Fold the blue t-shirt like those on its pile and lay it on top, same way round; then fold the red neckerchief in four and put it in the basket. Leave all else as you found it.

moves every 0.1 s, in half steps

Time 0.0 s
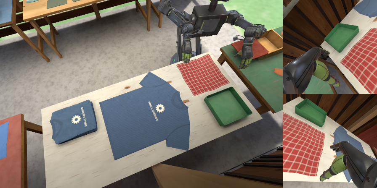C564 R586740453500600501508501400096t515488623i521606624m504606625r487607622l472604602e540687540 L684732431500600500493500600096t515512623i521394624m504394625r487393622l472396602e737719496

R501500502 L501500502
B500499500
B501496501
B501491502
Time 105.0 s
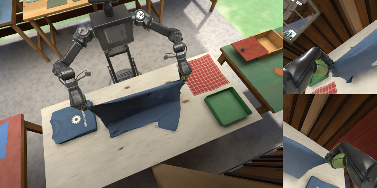C564 R412694322509597477535476409000t517542624i525550626m506544623r490543556l478542551e351697395 L563714380508597477465524591000t515464625i525451625m506449625r490457556l478458551e560709480

R508500475 L511502475 B485500500
R509500477 L512500477 B486500500
R507500481 L509500479 B487500500
R504500481 L509500482 B488500500
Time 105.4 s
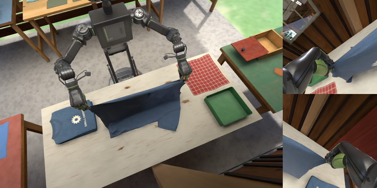C564 R412694322509597477535475409000t517542624i525550626m506544623r490543556l478542551e353696399 L562714380508597477465524591000t515464625i525451625m506449625r490457556l478458551e556708481

R506500482 L509500482 B489500500
R506498485 L508500485 B491500500
R504500486 L505502488 B492500500
R502502487 L505500490 B493500500
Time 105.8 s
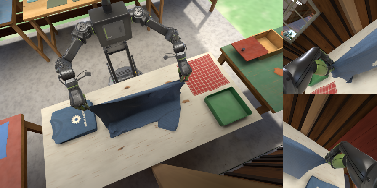C564 R412694322509597477535475409000t517542624i525550626m506544623r490543556l478542551e355695401 L562714380508597477466524591000t515464625i525451625m506449625r490457556l478458551e553708482

R501500492 L505500493 B494500500
R500498494 L503500495 B495500500
R500498497 L502500496
R500500500 B498500500
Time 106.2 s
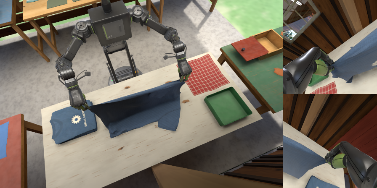C564 R412694322509597477535475409000t517542624i525550626m506544623r490543556l478542551e356695403 L562714380508597477466525591000t515464625i525451625m506449625r490457556l478458551e552707482

R500500500 L501500502
hold
hold
hold
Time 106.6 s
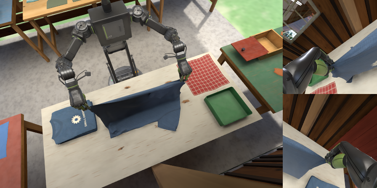C564 R412694322509597477535475409000t517542624i525550626m506544623r490543556l478542551e356695403 L562714380508597477466525591000t515464625i525451625m506449625r490457556l478458551e551707482

R500500503 L500500503
hold
hold
R497500503
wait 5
R495506510 L496508508
R493514516 L493516516
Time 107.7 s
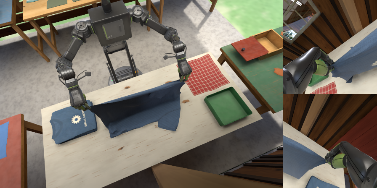C564 R412695323509597477535475410000t517542624i525550626m506544623r490543556l478542551e355695403 L562714380508597477466525591000t515464625i525451625m506449625r490457556l478458551e552708482

R489522525 L491524526
R487528532501500502500 L490528532
R484538540504500502500 L487538540
R482546547 L485546547503500500500
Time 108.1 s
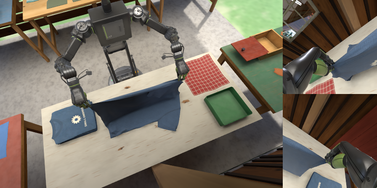C564 R410701329508597478535476409000t517542624i525550626m506544623r490543556l478542551e349699406 L560721386508597477465525591000t515464625i525451625m506449625r490457556l478458551e553712489

R480552551503500500500 L483552551
R479552552504500502500 L481552552503500500500
R480554554 L480554554
R480552554504500502500 L480554554501500502500
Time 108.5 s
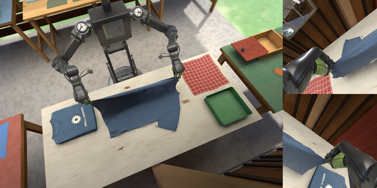C564 R406712339507598480535478409000t517543624i525550626m506544623r490543556l478542551e339705413 L556732397508597478465523591000t515464625i525451625m506449625r490457556l478458551e555716501

R480554554506500500500 L480556554
R480554554506500500500 L480556554503500500500
R480554554 L481554552
R480554554504500502500 L481554552504500502500
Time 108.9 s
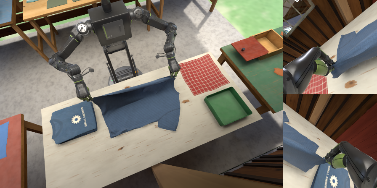C564 R402723350507598482535481408000t517543624i525550626m506544623r490543556l478542551e330707422 L552744408508598479465522591000t515464625i525451625m506449625r490457556l478458551e555718514

R481554555505500503500 L480554554
R483554554507498502500 L479554552
R481554552507498502500 L480552551
R481554552 L480552551503502500500
